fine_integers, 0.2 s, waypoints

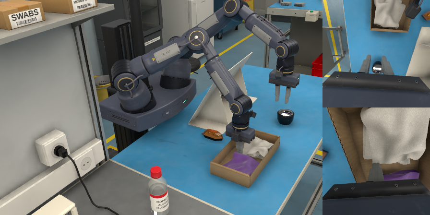R 517 -31 17, 0 0 -100, 100 -5 0, 0. L 604 176 196, 0 0 -100, -100 0 0, 29. Base. Camera 1049 -1115 880, -58 67 -47, 78 62 -8
51732,-3142,1735,22712,21677,28,0,60359,17596,19568,-22249,22175,101,2920,0,0,0

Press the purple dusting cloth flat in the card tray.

51474,-2988,1563,22831,21557,2,38,60358,17597,19582,-22247,22172,104,2920,0,0,0
